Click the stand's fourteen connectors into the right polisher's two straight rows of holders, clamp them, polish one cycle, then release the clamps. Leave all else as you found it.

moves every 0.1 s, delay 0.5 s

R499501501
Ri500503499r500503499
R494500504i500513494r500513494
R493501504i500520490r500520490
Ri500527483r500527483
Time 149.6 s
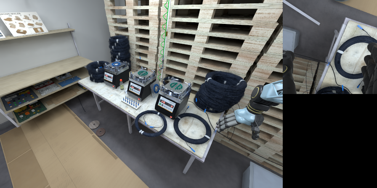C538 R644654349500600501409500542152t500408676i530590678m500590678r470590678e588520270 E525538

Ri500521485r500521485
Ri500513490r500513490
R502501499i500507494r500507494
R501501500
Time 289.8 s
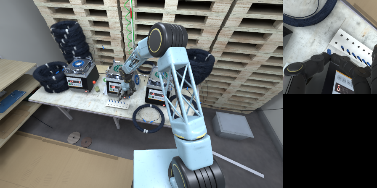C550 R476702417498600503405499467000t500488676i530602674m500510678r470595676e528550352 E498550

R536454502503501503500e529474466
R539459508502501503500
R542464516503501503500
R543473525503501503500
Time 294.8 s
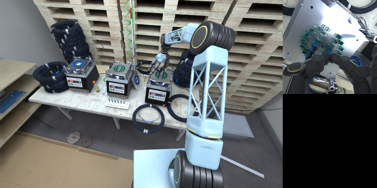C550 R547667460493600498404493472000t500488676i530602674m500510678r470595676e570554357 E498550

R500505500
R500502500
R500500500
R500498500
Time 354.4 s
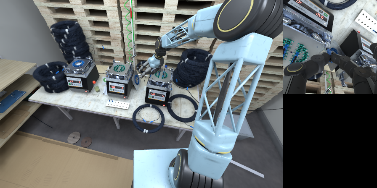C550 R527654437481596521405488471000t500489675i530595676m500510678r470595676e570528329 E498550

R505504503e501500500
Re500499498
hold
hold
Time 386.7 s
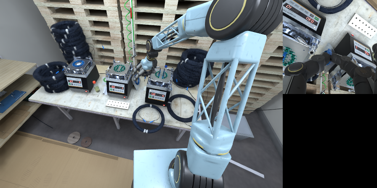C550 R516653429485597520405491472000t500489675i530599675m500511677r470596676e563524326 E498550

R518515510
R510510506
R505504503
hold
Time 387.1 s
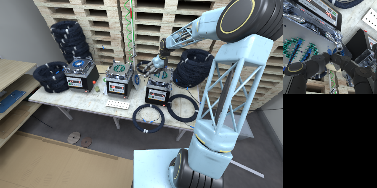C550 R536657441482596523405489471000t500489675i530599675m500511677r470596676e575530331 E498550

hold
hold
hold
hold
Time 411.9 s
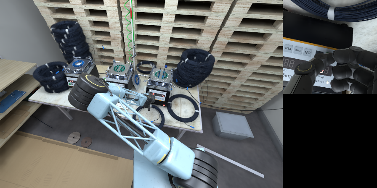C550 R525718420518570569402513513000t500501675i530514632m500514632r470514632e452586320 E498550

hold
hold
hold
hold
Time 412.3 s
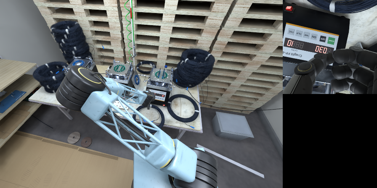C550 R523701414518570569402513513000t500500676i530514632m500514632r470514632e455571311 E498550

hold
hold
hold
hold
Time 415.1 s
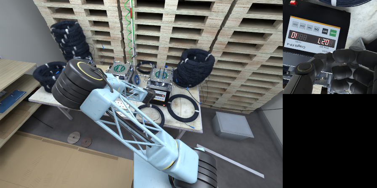C550 R523696414519570569402513514000t500500676i530514632m500514632r470514632e458564307 E498550

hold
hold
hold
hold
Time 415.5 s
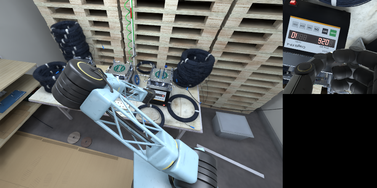C550 R523696414519570569402513514000t500500676i530514632m500514632r470514632e458564307 E498550

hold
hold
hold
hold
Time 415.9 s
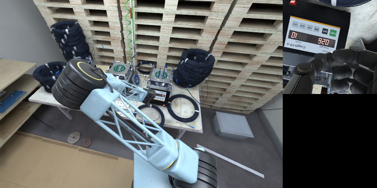C550 R523696414519570569402513514000t500500676i530514632m500514632r470514632e458564307 E498550

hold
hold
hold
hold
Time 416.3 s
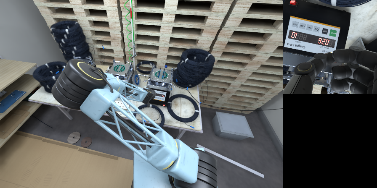C550 R523696414519570569402513514000t500500676i530514632m500514632r470514632e458564307 E498550

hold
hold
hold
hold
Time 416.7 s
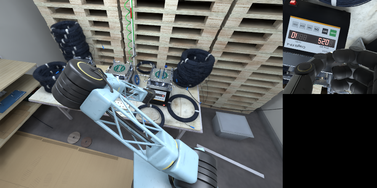C550 R523696414519570569402513514000t500500676i530514632m500514632r470514632e458564307 E498550

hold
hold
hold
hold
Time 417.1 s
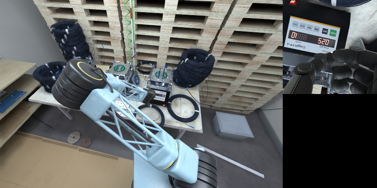C550 R523696414519570569402513514000t500500676i530514632m500514632r470514632e458564307 E498550

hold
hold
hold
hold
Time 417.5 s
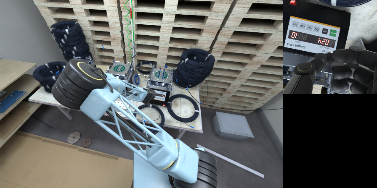C550 R523696414519570569402513514000t500500676i530514632m500514632r470514632e458564307 E498550

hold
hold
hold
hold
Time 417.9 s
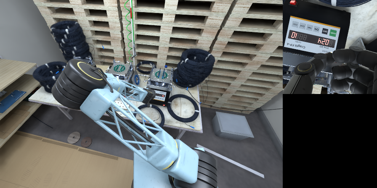C550 R523696414519570569402513514000t500500676i530514632m500514632r470514632e458564307 E498550

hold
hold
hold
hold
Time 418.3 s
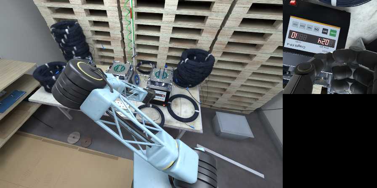C550 R523696414519570569402513514000t500500676i530514632m500514632r470514632e458564307 E498550

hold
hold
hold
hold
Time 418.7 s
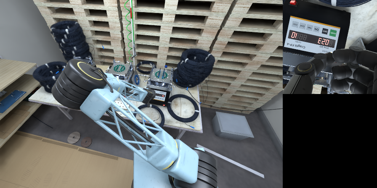C550 R523696414519570569402513514000t500500676i530514632m500514632r470514632e458564307 E498550

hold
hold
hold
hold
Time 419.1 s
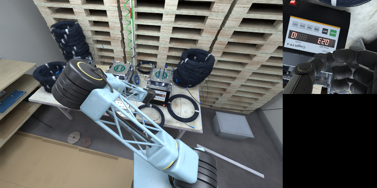C550 R523696414519570569402513514000t500500676i530514632m500514632r470514632e458564307 E498550

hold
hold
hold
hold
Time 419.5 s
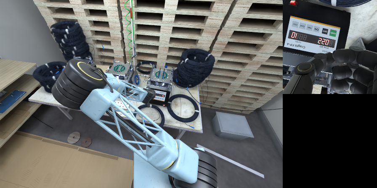C550 R523696414519570569402513514000t500500676i530514632m500514632r470514632e458564307 E498550

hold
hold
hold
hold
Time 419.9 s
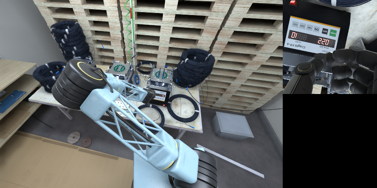C550 R523696414519570569402513514000t500500676i530514632m500514632r470514632e458564307 E498550

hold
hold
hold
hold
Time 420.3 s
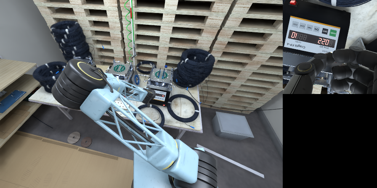C550 R523696414519570569402513514000t500500676i530514632m500514632r470514632e458564307 E498550

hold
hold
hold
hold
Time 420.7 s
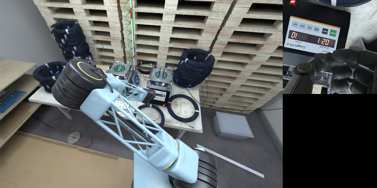C550 R523696414519570569402513514000t500500676i530514632m500514632r470514632e458564307 E498550

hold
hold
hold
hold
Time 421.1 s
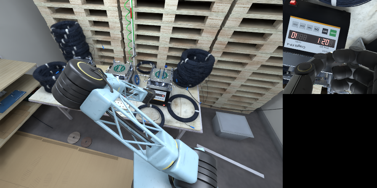C550 R523696414519570569402513514000t500500676i530514632m500514632r470514632e458564307 E498550

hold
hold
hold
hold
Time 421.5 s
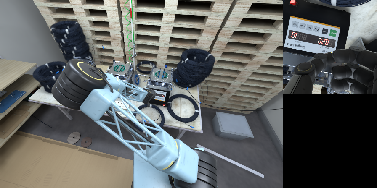C550 R523696414519570569402513514000t500500676i530514632m500514632r470514632e458564307 E498550

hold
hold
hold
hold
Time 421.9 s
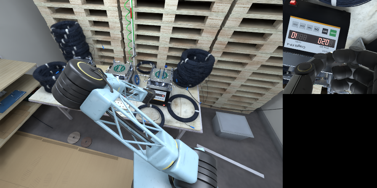C550 R523696414519570569402513514000t500500676i530514632m500514632r470514632e458564307 E498550

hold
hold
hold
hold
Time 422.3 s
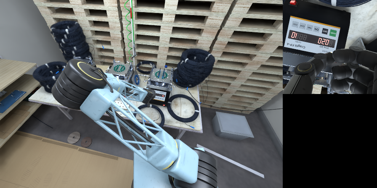C550 R523696414519570569402513514000t500500676i530514632m500514632r470514632e458564307 E498550

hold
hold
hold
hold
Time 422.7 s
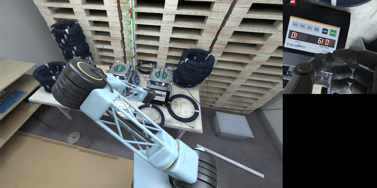C550 R523696414519570569402513514000t500500676i530514632m500514632r470514632e458564307 E498550

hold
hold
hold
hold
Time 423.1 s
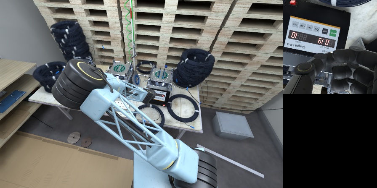C550 R523696414519570569402513514000t500500676i530514632m500514632r470514632e458564307 E498550

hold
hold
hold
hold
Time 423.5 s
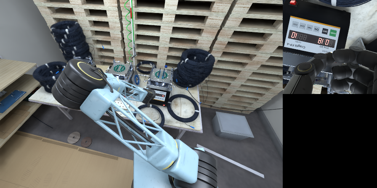C550 R523696414519570569402513514000t500500676i530514632m500514632r470514632e458564307 E498550

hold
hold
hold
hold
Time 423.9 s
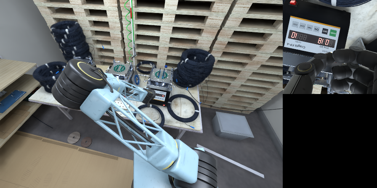C550 R523696414519570569402513514000t500500676i530514632m500514632r470514632e458564307 E498550

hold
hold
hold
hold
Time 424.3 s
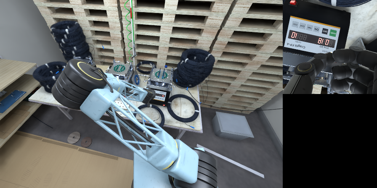C550 R523696414519570569402513514000t500500676i530514632m500514632r470514632e458564307 E498550

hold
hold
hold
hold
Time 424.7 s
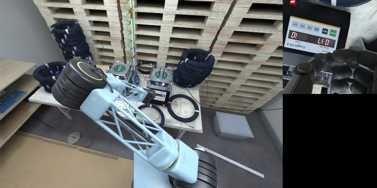C550 R523696414519570569402513514000t500500676i530514632m500514632r470514632e458564307 E498550

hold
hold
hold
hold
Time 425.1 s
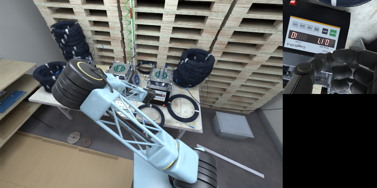C550 R523696414519570569402513514000t500500676i530514632m500514632r470514632e458564307 E498550

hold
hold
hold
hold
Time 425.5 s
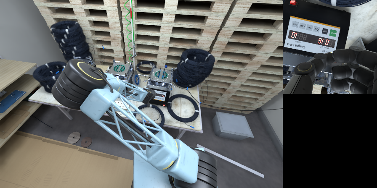C550 R523696414519570569402513514000t500500676i530514632m500514632r470514632e458564307 E498550

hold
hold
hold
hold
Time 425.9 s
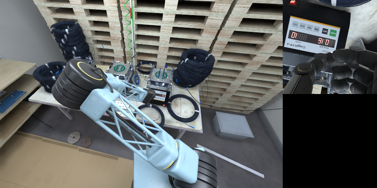C550 R523696414519570569402513514000t500500676i530514632m500514632r470514632e458564307 E498550

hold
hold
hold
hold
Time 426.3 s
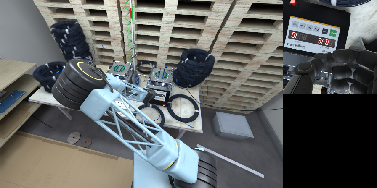C550 R523696414519570569402513514000t500500676i530514632m500514632r470514632e458564307 E498550

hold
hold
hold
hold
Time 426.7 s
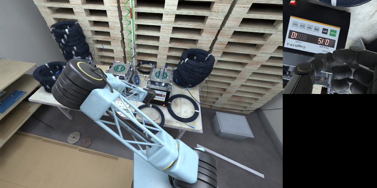C550 R523696414519570569402513514000t500500676i530514632m500514632r470514632e458564307 E498550

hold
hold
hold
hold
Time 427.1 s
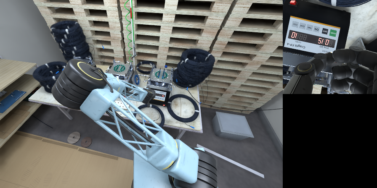C550 R523696414519570569402513514000t500500676i530514632m500514632r470514632e458564307 E498550

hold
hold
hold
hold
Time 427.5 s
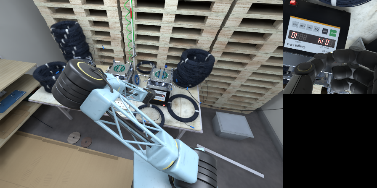C550 R523696414519570569402513514000t500500676i530514632m500514632r470514632e458564307 E498550

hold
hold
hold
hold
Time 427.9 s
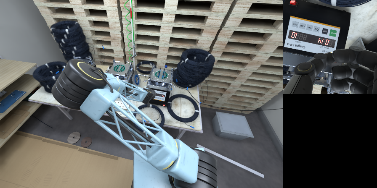C550 R523696414519570569402513514000t500500676i530514632m500514632r470514632e458564307 E498550

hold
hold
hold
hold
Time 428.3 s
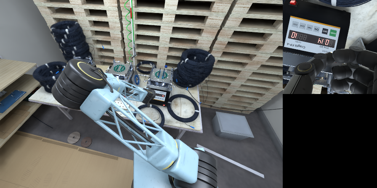C550 R523696414519570569402513514000t500500676i530514632m500514632r470514632e458564307 E498550

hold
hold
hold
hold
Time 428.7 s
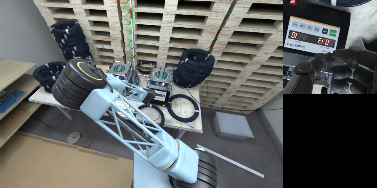C550 R523696414519570569402513514000t500500676i530514632m500514632r470514632e458564307 E498550

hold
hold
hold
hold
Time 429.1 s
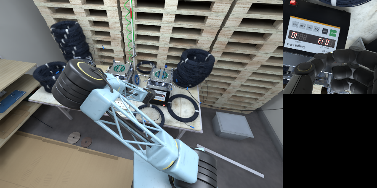C550 R523696414519570569402513514000t500500676i530514632m500514632r470514632e458564307 E498550

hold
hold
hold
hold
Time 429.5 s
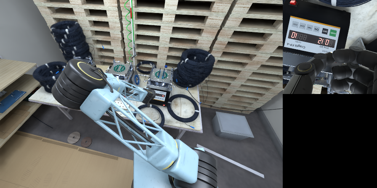C550 R523696414519570569402513514000t500500676i530514632m500514632r470514632e458564307 E498550

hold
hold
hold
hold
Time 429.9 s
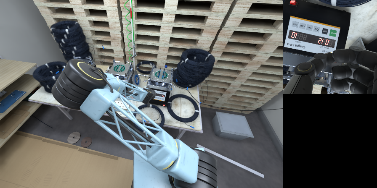C550 R523696414519570569402513514000t500500676i530514632m500514632r470514632e458564307 E498550

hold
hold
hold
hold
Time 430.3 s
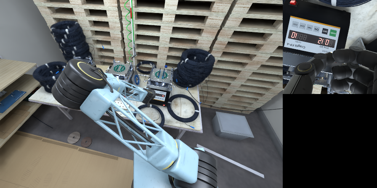C550 R523696414519570569402513514000t500500676i530514632m500514632r470514632e458564307 E498550

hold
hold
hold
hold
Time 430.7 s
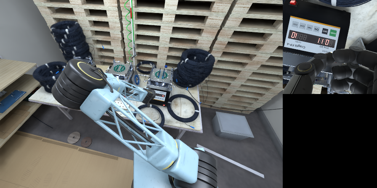C550 R523696414519570569402513514000t500500676i530514632m500514632r470514632e458564307 E498550

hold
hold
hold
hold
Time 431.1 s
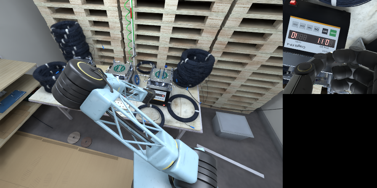C550 R523696414519570569402513514000t500500676i530514632m500514632r470514632e458564307 E498550

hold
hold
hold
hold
